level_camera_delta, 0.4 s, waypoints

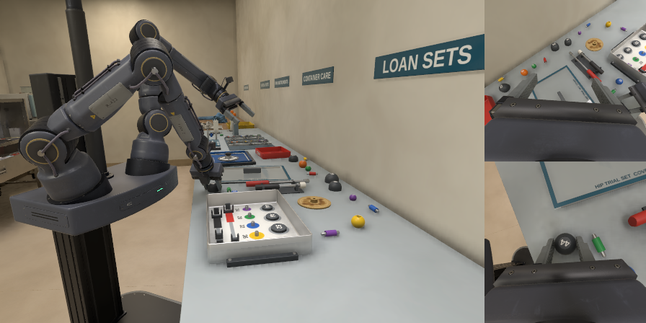R -122 349 1037, 13 81 57, 97 0 -23, 43. L 6 101 1209, 70 62 -34, -55 17 -82, 110. Base. Camera 366, -1 24 97, 100 3 0

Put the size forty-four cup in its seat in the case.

R500487500500499499490 L500500499500500500500 B500500500
